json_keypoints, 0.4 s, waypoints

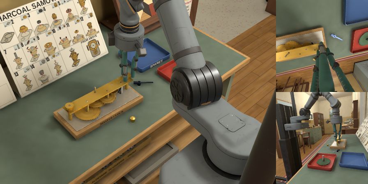R 594 -154 98, 0 0 -100, 48 -88 0, 25. Base. Camera -181 618 1017, 50 -54 -67, -70 -71 5
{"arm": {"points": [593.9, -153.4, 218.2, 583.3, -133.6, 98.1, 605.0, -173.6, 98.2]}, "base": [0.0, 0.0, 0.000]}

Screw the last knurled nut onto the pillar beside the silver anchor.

{"arm": {"points": [593.9, -154.0, 218.1, 602.8, -136.5, 98.1, 585.3, -171.6, 98.1]}, "base": [0.0, 0.1, 0.000]}
